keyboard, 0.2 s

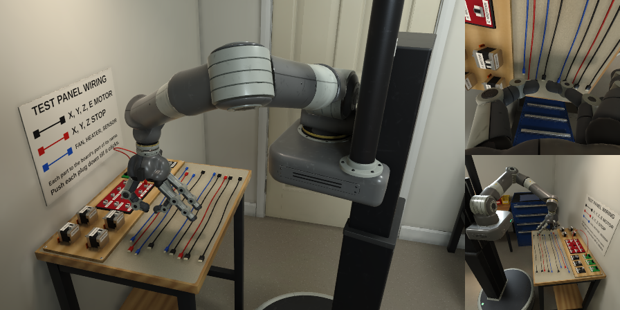R -233 603 846, -4 99 -10, 99 3 -15, 11, tips 0 -18 158, 30 124 157, 0 16 161, -30 125 157. Base. Camera 694, 0 45 89, 100 1 0

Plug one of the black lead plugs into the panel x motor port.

> a1 f23 s20 e5 l3
